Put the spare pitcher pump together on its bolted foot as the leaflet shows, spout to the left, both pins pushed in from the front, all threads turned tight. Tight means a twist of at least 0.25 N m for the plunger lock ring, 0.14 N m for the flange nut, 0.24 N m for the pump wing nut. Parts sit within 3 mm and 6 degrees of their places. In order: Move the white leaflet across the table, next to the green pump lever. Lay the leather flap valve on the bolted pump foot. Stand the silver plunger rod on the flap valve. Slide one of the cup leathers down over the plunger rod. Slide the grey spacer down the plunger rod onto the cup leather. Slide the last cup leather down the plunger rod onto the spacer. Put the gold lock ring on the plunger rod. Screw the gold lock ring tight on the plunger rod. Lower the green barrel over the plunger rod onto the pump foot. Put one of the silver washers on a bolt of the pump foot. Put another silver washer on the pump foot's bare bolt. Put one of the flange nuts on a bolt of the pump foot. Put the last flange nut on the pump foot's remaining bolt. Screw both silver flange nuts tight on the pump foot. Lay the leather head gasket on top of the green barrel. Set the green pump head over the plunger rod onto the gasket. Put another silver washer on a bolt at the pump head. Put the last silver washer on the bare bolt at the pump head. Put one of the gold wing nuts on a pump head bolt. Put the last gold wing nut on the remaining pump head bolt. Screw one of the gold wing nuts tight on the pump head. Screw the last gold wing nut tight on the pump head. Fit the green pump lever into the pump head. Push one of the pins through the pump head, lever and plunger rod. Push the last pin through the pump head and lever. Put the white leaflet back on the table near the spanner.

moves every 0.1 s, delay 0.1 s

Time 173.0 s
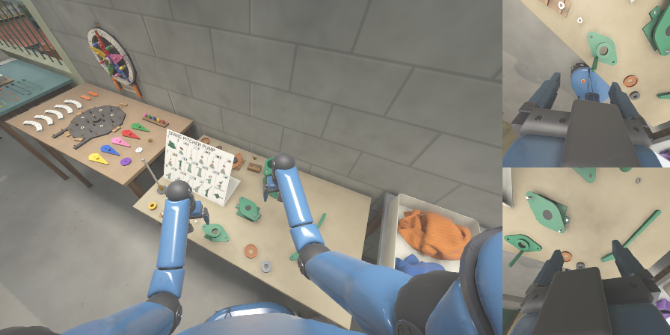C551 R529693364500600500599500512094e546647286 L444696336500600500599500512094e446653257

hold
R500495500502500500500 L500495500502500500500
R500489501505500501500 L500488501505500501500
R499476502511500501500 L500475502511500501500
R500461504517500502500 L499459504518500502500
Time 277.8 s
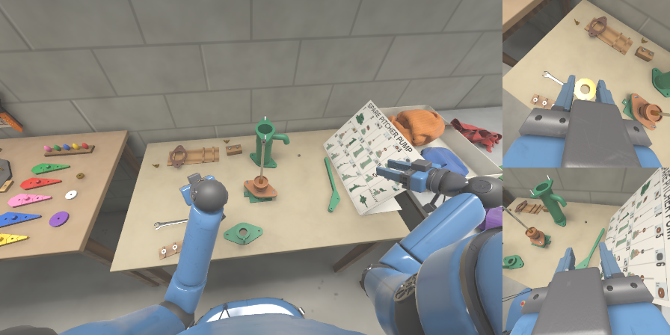C551 R610631357455550574585499553048e585647273 L458637347461569561586504550041e458651260

L545467527502517500500
L544466527502516499500
L544466527502516499500
L545467526501517499500
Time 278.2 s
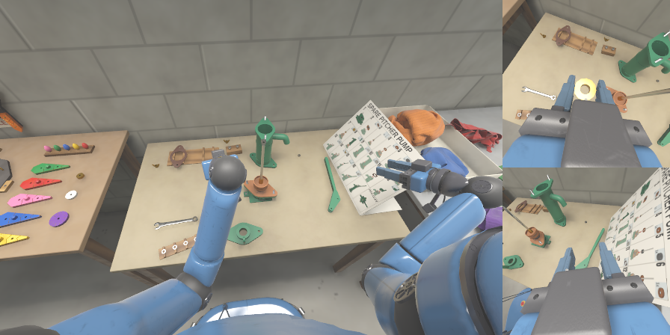C551 R610631357455550574585499553048e585647273 L478622359478567571596503527041e468644275

L545468525500517499500
L545470523500517499500
L545474520499516498500
L540481515498514498500
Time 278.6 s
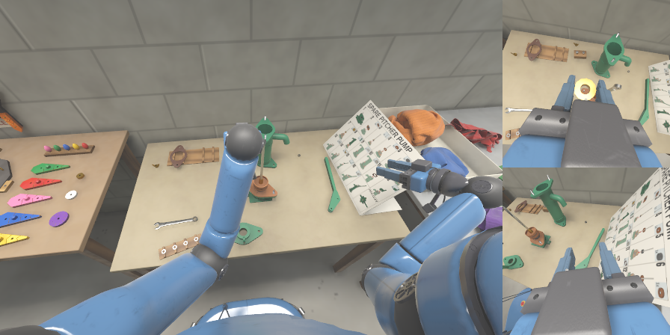C551 R610631357455550574585499553048e585647273 L498608370498567574600502502041e477633288

L532488511497512499500
L520497505497509500500
L509504501497504500500
L503504499
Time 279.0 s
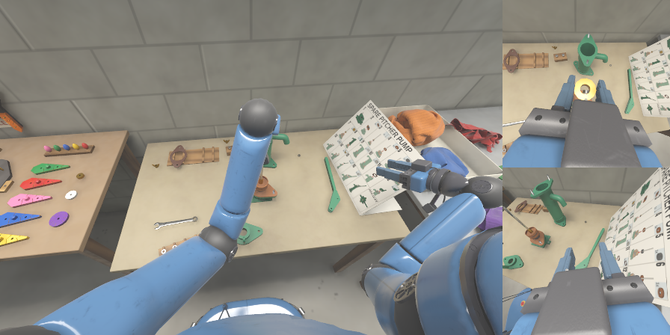C551 R610631357455550574585500553048e585647273 L510604374509570571599501487041e480628292

L500501499500501499500
hold
L499500500500500500500
L500499500
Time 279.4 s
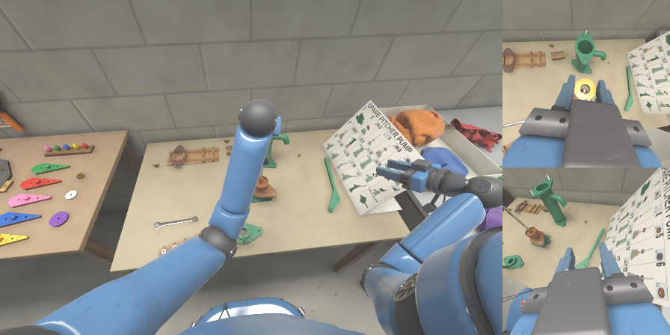C551 R610631357455550574585499553048e585647273 L511606374511571570599500485041e480628292

hold
hold
hold
L500502500
L501506500
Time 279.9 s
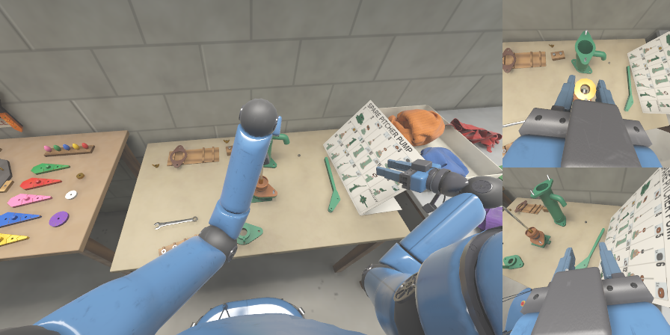C551 R610631357455550574585499553048e585647273 L511606374511571570599500485041e480628292

L502508500
L501510500
L500512500
L500513500
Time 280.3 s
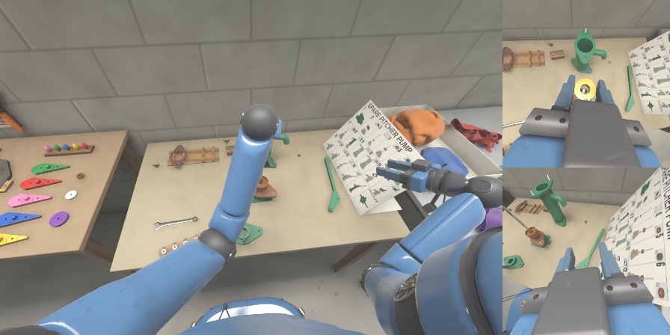C551 R610631357455550574585499553048e585647273 L512609374511571570599500485041e479630290

L500514499
L500514499
L500516499
L500521499
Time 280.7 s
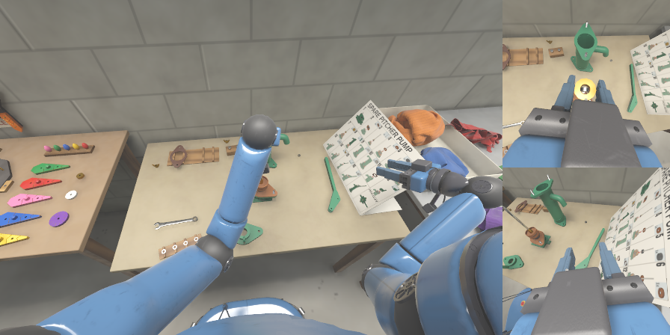C551 R610631357455550574585499553048e585647273 L512616374511571570599500485041e478633287

L500532500
L500541500501500500500
L499545499
L499547499
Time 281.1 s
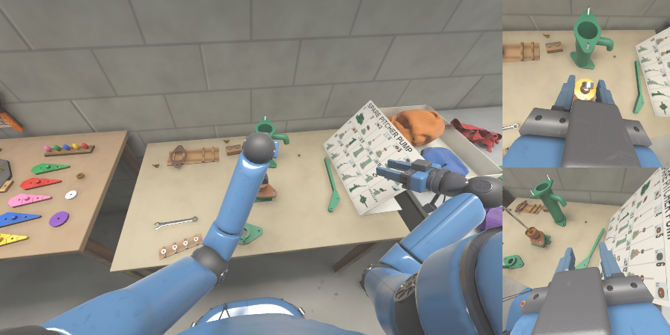C551 R610631357455550574585499553048e585647273 L512633374510571570599500485041e472641278

L500547499
L500545499
L500539499
L499532500
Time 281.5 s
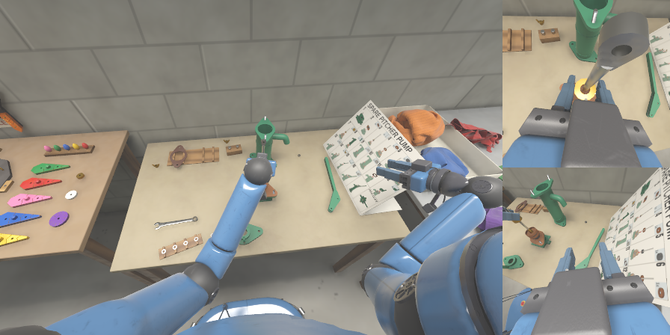C551 R610631357455550574585499553048e585647273 L512653374510570570599500485041e468646270

L499523500
L499516499
L500512499
L500511500
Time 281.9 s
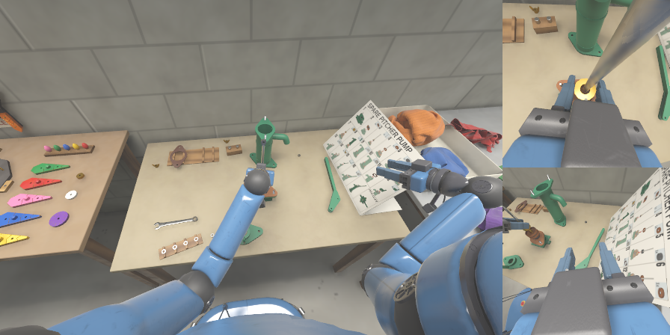C551 R610631357455550574585499553048e585647273 L512663374510570570599500485041e466647268

L500512499
L500511499
L500508500
L499504500
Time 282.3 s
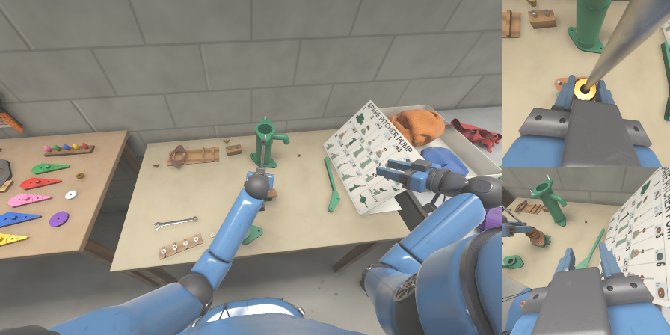C551 R610631357455550574585499553048e585647273 L512668374510570570599500485041e465648267

L499501500
L500500500
hold
hold
R491498502500497501500
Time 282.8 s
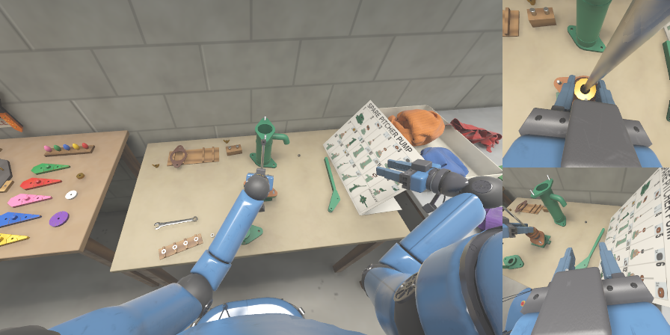C551 R610631357455550574585499553048e585647273 L512669374511570570599500485041e465648267

R480496505501493502500
R464494509502488504500
R450491512503482505500
R443490513503479506500
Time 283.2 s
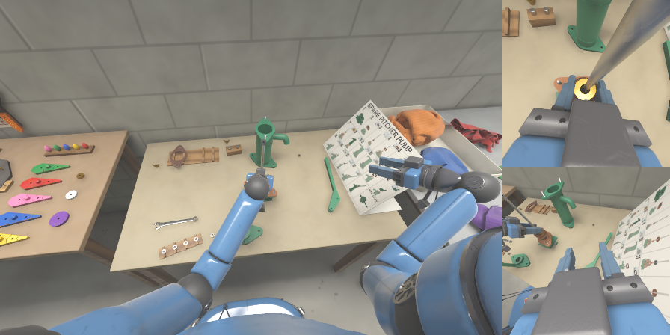C551 R598629360442546567577502564048e583646277 L512669374510570570599500485041e465648267

R440489513503479507496
R439488513503478507500
R439487512503478507495
R439488512503478507500
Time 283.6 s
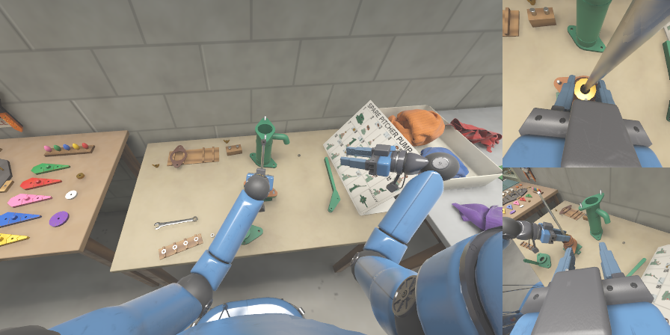C551 R571624365419537546551505586048e578644285 L512669374510570570599500485041e465648267

R440488511503478507495
R440488510503479507495
R441488510503479507495
R444486511504480507495
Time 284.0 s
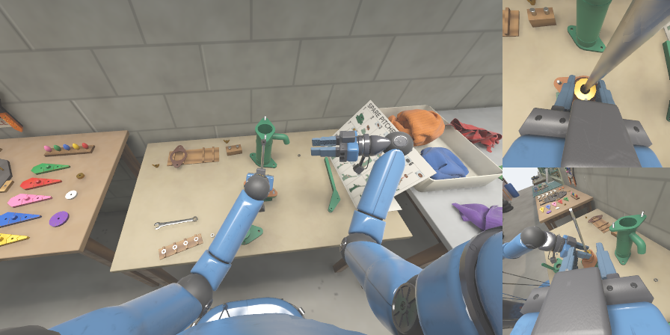C551 R544619370405526517519505598035e572640296 L512669374510570570599500485041e465648267

R447486510504482507495
R455489506503485505500
R464494502502489503500
R476498498501494501500
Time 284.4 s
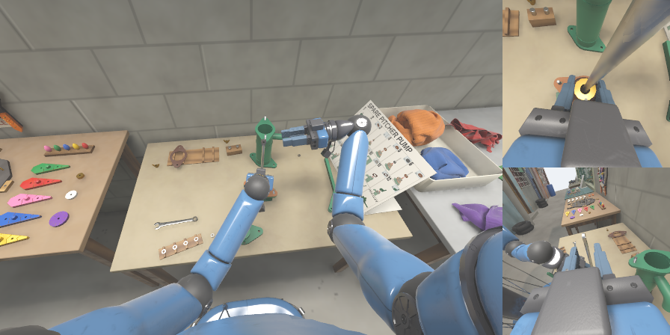C551 R524614373402518495495501600030e566635305 L512669374511570570599500485041e465648267

R487501497500497500500
R494501498
hold
hold
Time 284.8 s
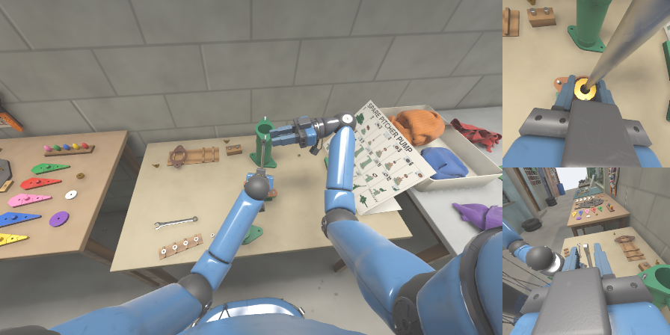C551 R517614372402517488488500599030e563635306 L512669374510570570599500485041e465648267

hold
hold
R496501499501500500497
R490502499501500500494
R486502499
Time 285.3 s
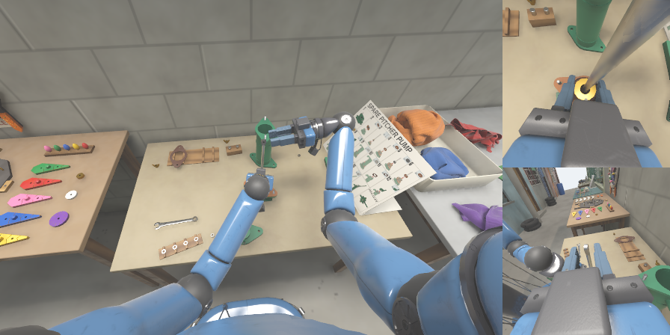C551 R515615372402517489489500599030e562635306 L512669374510570570599500485041e465648267

R485502498500500500492
R487502498
R491501499
R496501500
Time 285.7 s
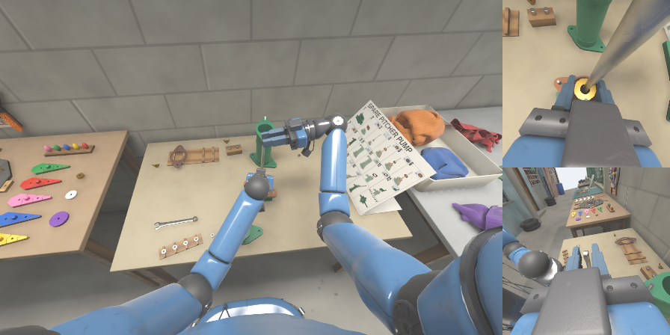C551 R509615372402517489489499599022e559636305 L512669374511570570599500485041e465648267

hold
hold
R500499500500500500478
hold
hold
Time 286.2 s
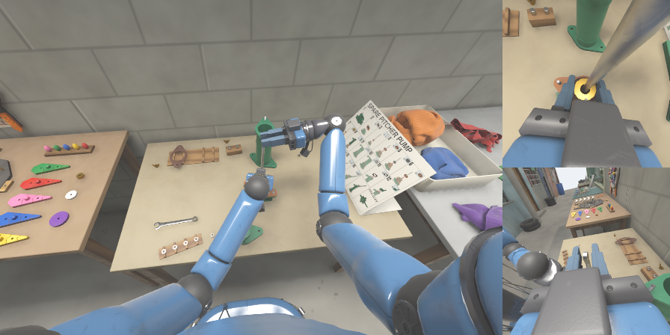C551 R509615372402517489489500599019e559636305 L512669374511570570599500485041e465648267

hold
hold
R500500500
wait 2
L500500500500505500500
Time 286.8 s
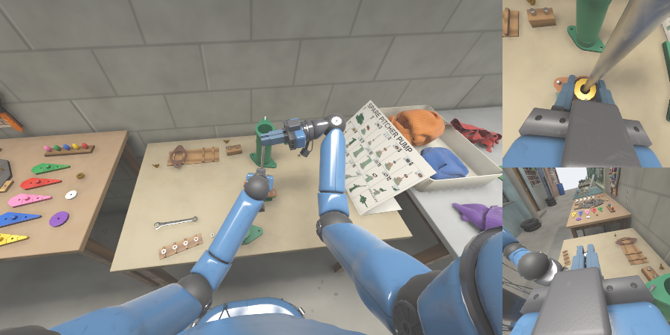C551 R509615372402517488488500599007e559636305 L512669374511570570599500485041e465648267

L501500499500513500500
L501501499500522501500
L502501499499530501500
L502501498499535501500
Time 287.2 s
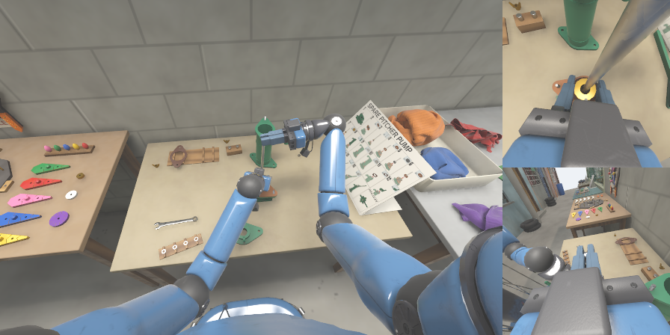C551 R509615372402517489489500599007e559636305 L512669374524570567594500466041e462649266

L502501498500537500500
L502501498500539500500
L502501497500541501500
L501501497500541501500
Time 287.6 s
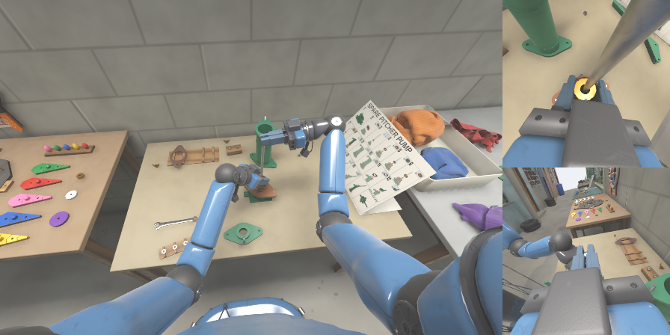C551 R509616372402517489489500599007e559636305 L513669373560570539555500416041e457645278

L500501497500540501500
L500501497500535501500
L500501498500529501500
L499501499500519501500
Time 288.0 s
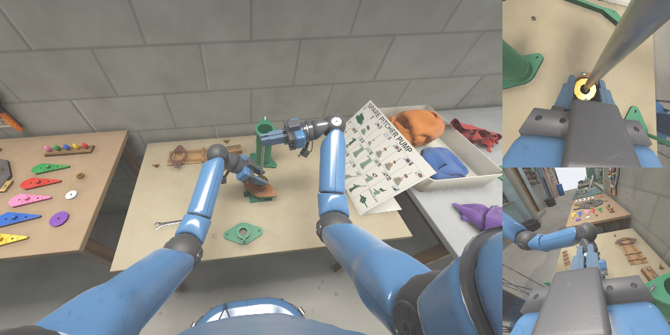C551 R509616372402517489489500599007e559636305 L514669372571570500501500400041e458633295

L499501499500511500510
L499501499500505500509
hold
L499501500500500501500
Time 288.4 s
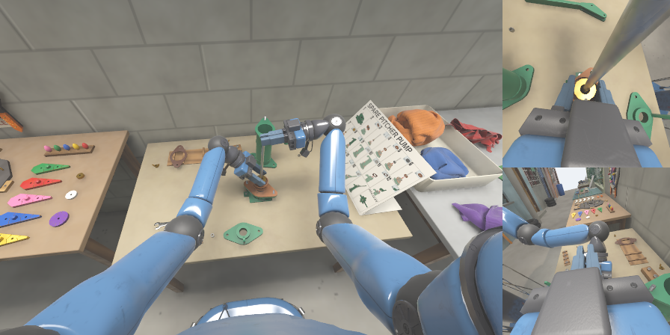C551 R509615372402517489489500599007e559636305 L514669371571570490485500401041e458630299

hold
hold
hold
L501499500500495500500
